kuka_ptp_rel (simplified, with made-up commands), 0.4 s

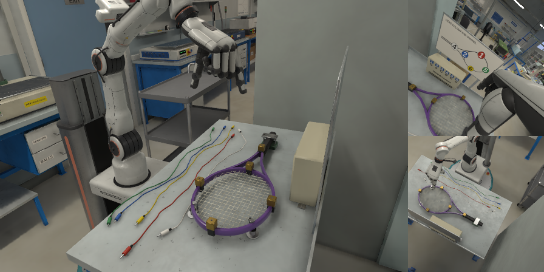R joints 11 -7 72 -22 95 -39, 537 -46 402, 0 0 -100, 100 0 0, 97, tips 21 -16 175, 22 143 178, 9 62 105, -14 57 94, -30 55 85. Torso joints 326. Base. Camera 870 -755 619, -43 79 -44, 89 46 -5

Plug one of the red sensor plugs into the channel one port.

PTP_REL {A1 -0.09, A2 0.02, A3 -0.16, A4 -0.12, A5 0.16, A6 0.04}
SET_torso({t1 -34.3})
